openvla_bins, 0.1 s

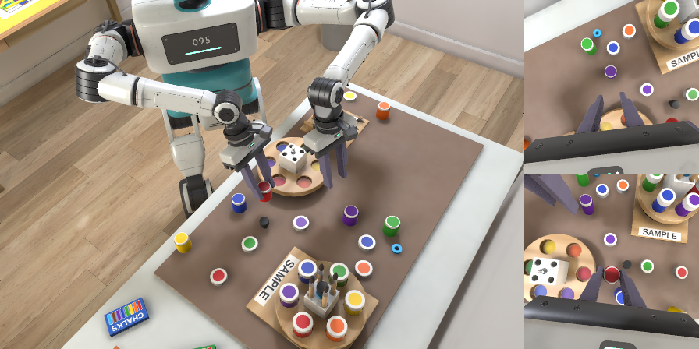R 5 37 1147, 32 74 59, -62 64 -45, 39. L 189 8 1131, 19 72 66, -79 51 -33, 39. Base. Camera 1790, -6 -61 -79

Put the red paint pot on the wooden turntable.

135 116 135 127 120 119 0 141 141 122 123 135 132 78 128 128 128
